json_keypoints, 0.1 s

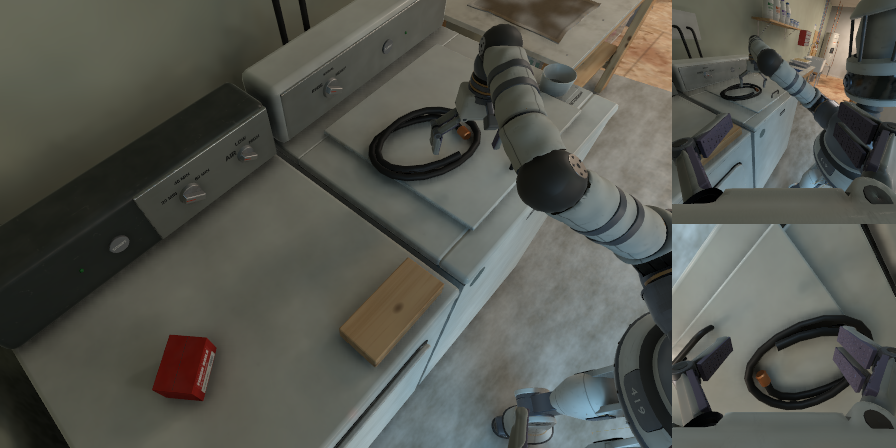R 302 -495 1016, 8 6 -100, 100 2 8, 120. L 321 77 1217, -33 -93 -16, -94 31 14, 120. Camera 552 135 1692, 3 -55 -83, -100 2 -6
{"right": {"points": [292.4, -501.7, 1135.8, 232.3, -496.1, 1010.8, 371.4, -493.3, 1021.9]}, "left": {"points": [360.8, 188.8, 1236.8, 255.1, 99.2, 1226.9, 386.6, 55.5, 1207.6]}}

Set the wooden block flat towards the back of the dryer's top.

{"right": {"points": [318.4, -457.8, 1134.3, 259.3, -433.0, 1011.2, 397.7, -449.2, 1020.7]}, "left": {"points": [360.9, 189.2, 1236.3, 255.1, 99.6, 1226.5, 386.7, 55.9, 1207.1]}}
